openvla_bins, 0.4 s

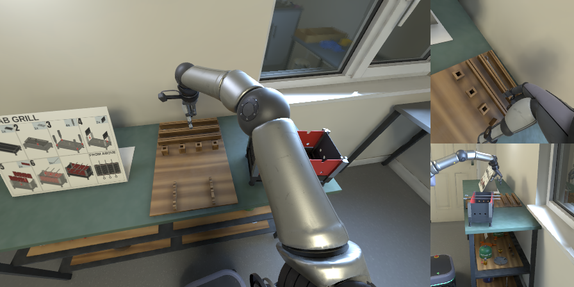R -99 -82 658, 9 89 45, -20 -43 88, 54, tips 12 -6 104, 13 84 105, 6 36 62, -8 34 55. Base. Head -18 48. Camera 620, 0 -67 -74

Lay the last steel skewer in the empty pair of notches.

127 128 128 128 128 128 170 128 128 128 128 128 128 128 128 128 128 128 128 187 201 120 128 128
